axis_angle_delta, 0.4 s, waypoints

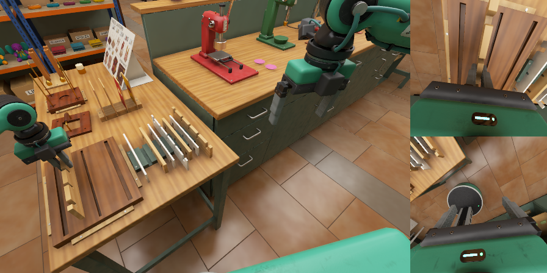R 404 -294 307, 0 0 -100, 0 -100 0, 110. L 558 334 95, -1 -5 -100, 38 -92 4, 12. Base. Camera 133 -17 569, 68 -16 -72, -22 -98 0

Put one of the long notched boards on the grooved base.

right position: 0.0 0.0 0.0
left position: -2.0 5.1 -0.7; rotation: -0.94 0.33 -0.01 1.1; gripper: 0.0
base: 0.0 0.0 0.0
